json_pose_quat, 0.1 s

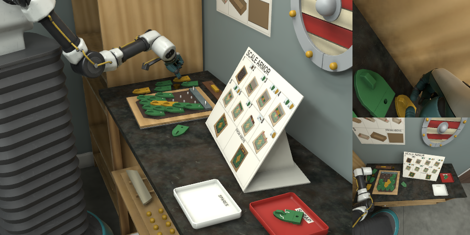R 613 -216 19, 46 -20 -86, 48 87 6, 3, tips 17 34 106, 18 60 108, 7 44 74, -10 40 66, -22 39 59. Base. Camera -675 -1574 748, 61 66 -44, 72 -69 -4
{"arm": {"position": [0.613, -0.216, 0.019], "rotation": [0.258, 0.249, 0.933, -0.037], "gripper": 0.003, "thumb": [0.017, 0.034, 0.106], "index": [0.018, 0.060, 0.108], "middle": [0.007, 0.044, 0.074], "ring": [-0.010, 0.040, 0.066], "little": [-0.022, 0.039, 0.059]}, "base": [0.000, 0.000, 0.000]}

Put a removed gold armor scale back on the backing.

{"arm": {"position": [0.613, -0.216, 0.009], "rotation": [0.259, 0.249, 0.933, -0.035], "gripper": 0.004, "middle": [0.006, 0.043, 0.073], "little": [-0.021, 0.039, 0.059]}}
